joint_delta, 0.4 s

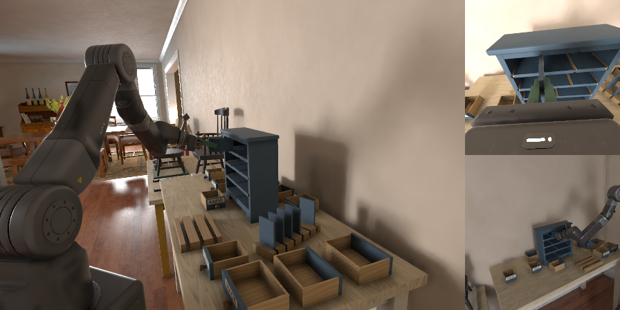R joints -106 55 75 -91 59 126, 50 724 1065, 72 62 -32, 66 -76 0, 7. Torso joints 488. Base. Camera 533 -231 1252, -38 90 -21, 93 38 -4

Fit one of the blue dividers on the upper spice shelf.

R529532477437504530493 B500500500
